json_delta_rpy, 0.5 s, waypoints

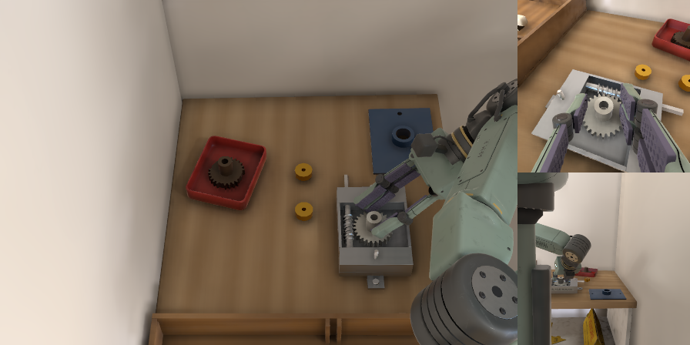R 595 -152 56, 76 25 -60, 32 -95 0, 39. Camera 691 514 992, 7 -62 -78, -100 -3 -6

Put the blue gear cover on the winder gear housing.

{"arm": {"position": {"x": -1.0, "y": -4.0, "z": 33.5}, "rotation": {"roll": 0.0, "pitch": -0.1, "yaw": 0.0}, "grip": 0.42}}
